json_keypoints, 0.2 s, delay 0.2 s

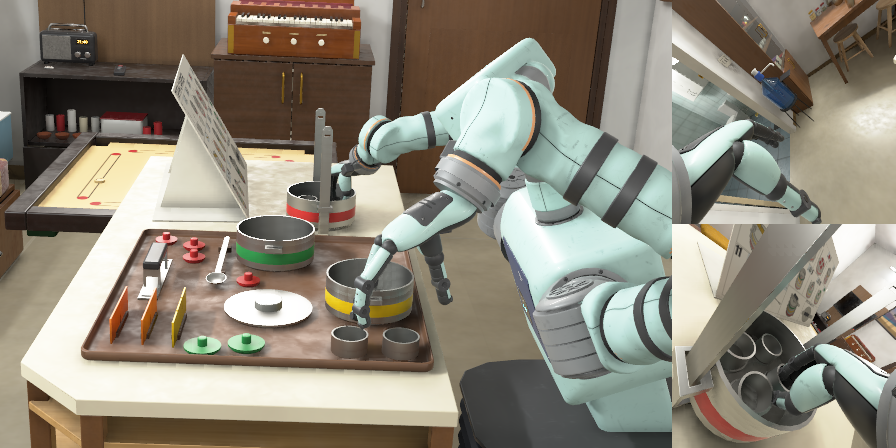R 418 -603 32, 7 -10 -99, 57 -81 12, 6, tips 12 30 104, 19 49 105, 6 48 105. L 386 429 268, 0 0 -100, -87 -50 0, 81, tips 13 10 103, 18 -89 104, 3 -90 105. Base. Camera 485 1281 640, -3 -94 -33, -100 2 5
{"right": {"points": [409.7, -591.4, 151.3, 410.6, -592.5, 30.6, 425.3, -613.5, 33.7], "thumb": [12.0, 29.8, 103.9], "index": [19.0, 48.7, 105.3], "middle": [5.7, 47.7, 105.3]}, "left": {"points": [386.2, 428.4, 387.5, 342.9, 403.8, 267.3, 430.0, 454.2, 267.7], "thumb": [12.7, 10.4, 103.3], "index": [17.8, -89.1, 104.2], "middle": [3.4, -89.6, 105.2]}, "base": [0.0, 0.0, 0.000]}

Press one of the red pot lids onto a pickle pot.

{"right": {"points": [409.9, -591.2, 152.2, 409.4, -590.4, 31.2, 426.7, -615.1, 34.8], "thumb": [12.1, 28.2, 103.9], "index": [18.5, 50.4, 105.3], "middle": [5.8, 49.4, 105.4]}, "left": {"points": [386.1, 428.6, 387.5, 342.8, 403.8, 267.4, 429.9, 454.2, 267.7]}, "base": [0.0, 0.2, 0.000]}
